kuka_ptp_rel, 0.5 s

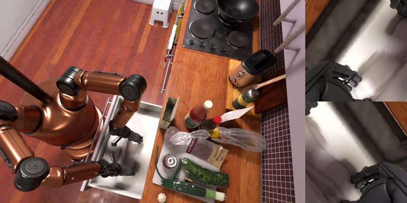R joints -11 84 22 78 -116 17 69, 507 192 735, 1 1 -100, 65 76 1, 32, tips 13 17 104, 18 62 105, 3 62 105, -10 63 102. L joints 40 54 16 132 -148 63 151, 380 306 737, 1 0 -100, -73 -68 -1, 33, tips 13 -17 104, 18 -62 106, 3 -62 105, -10 -63 102. Torso joints 99. Camera 549 261 1833, -29 24 -93, 52 85 6

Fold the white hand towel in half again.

R: PTP_REL {A1 -0.07, A2 0.04, A3 -0.08, A4 -0.11, A5 0.17, A6 -0.07, A7 -0.11}
R: GRIP(33.7)
R: SET_middle({middle_x 0.0, middle_y 0.5, middle_z 1.1})
L: PTP_REL {A1 -0.05, A2 1.38, A3 -0.17, A4 -0.41, A5 -0.52, A6 0.84, A7 0.41}
L: GRIP(33.5)
